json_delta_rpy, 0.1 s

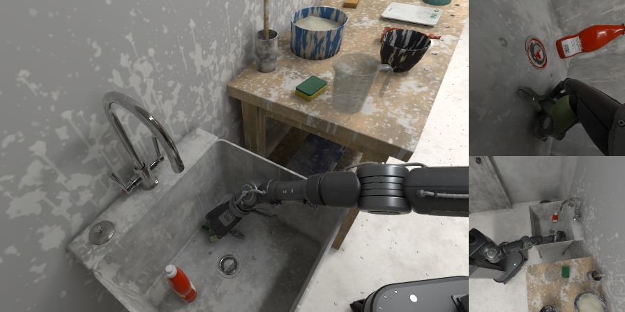R 641 -366 4, 20 -40 -89, 80 59 -8, 30, tips 18 19 98, 19 81 97, 6 50 70, -12 46 64, -26 44 58. Camera 565 20 798, 1 -65 -76, -99 9 -9

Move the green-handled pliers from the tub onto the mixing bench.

{"arm": {"grip": 0.28, "thumb": {"thumb_x": 0.1, "thumb_y": 2.3, "thumb_z": -0.2}, "index": {"index_x": 1.2, "index_y": -1.5, "index_z": -0.2}}}
